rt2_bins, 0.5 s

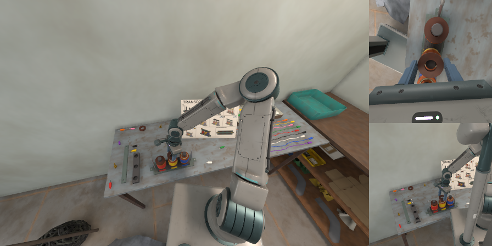R 328 268 150, -11 17 -98, 83 56 0, 55. Base. Head 6 49. Camera 1 158 810, 66 7 -75, 10 -99 0

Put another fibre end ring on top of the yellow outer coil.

0 128 128 109 128 128 128 146 128 128 128 128 128
